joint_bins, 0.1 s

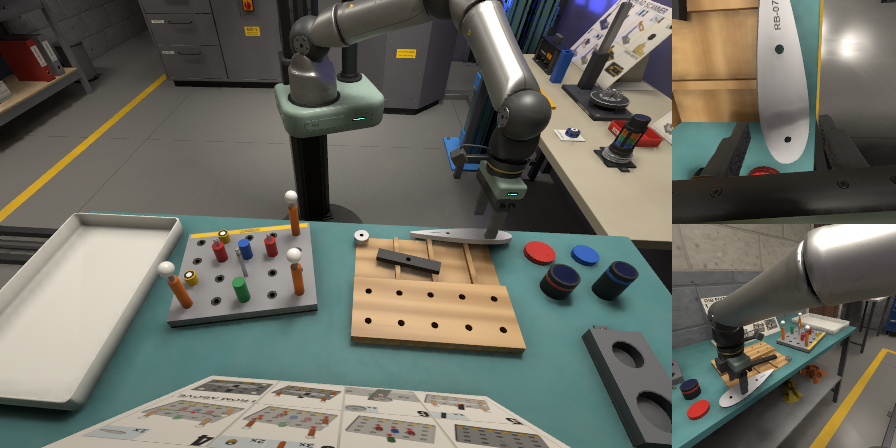R joints -50 66 -57 74 55 64 -82, 653 218 57, 8 -3 -100, -95 31 -8, 65. Torso joints 505. Base. Camera 1044 -209 538, -69 19 -70, 27 96 -1

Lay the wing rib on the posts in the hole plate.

129 129 129 128 129 127 128 151 128 128 128 128
